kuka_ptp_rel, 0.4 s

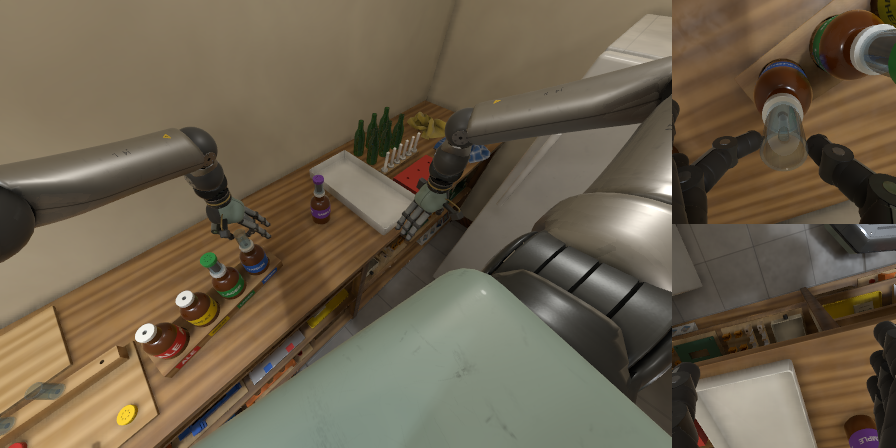R joints -13 110 -14 117 -57 5 29, 361 -503 1097, 0 -1 -100, 0 100 -1, 126, tips 0 -75 145, 23 74 147, 0 74 147, -23 74 147. L joints 98 -1 -118 63 -67 20 48, 610 -4 1094, 0 0 -100, 33 95 0, 32, tips 0 26 145, 23 -83 143, 0 -24 147, -23 -82 144. Torso joints 941. Base. Camera 120 -43 1661, 52 -32 -79, -52 -85 0

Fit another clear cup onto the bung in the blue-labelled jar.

R: PTP_REL {A1 -0.02, A2 0.01, A3 0.07, A4 0.06, A5 -0.04, A6 -0.02, A7 0.07}
L: PTP_REL {A1 2.94, A2 2.64, A3 1.73, A4 3.62, A5 -2.09, A6 0.53, A7 0.13}
L: GRIP(43.1)
L: SET_thumb({thumb_x 0.0, thumb_y 7.8, thumb_z 0.6})
L: SET_index({index_x 0.0, index_y -5.9, index_z -3.7})
L: SET_middle({middle_x 0.0, middle_y -7.7, middle_z 0.4})
L: SET_ring({ring_x 0.0, ring_y -5.9, ring_z -4.2})
